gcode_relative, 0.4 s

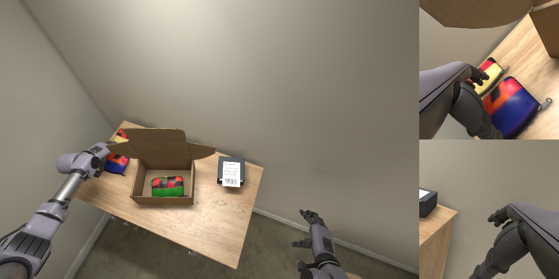R 438 -242 975, 29 30 -91, 96 -8 28, 96, tips 15 -12 123, 26 105 124, 5 106 125, -16 106 122, -40 102 103. L 452 599 912, 6 15 -99, -100 7 -5, 96, tips 11 16 121, 27 -112 122, 5 -111 124, -17 -112 120, -37 -88 109. Base. Camera 224 24 1765, 49 18 -85, 35 -94 0

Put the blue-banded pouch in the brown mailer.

T2 G91 G1 X0.4 Y-0.4 Z-35.1 A0.0 B0.0 C0.0 S95.8
T2 M100 (little) -0.2 1.1 -0.5
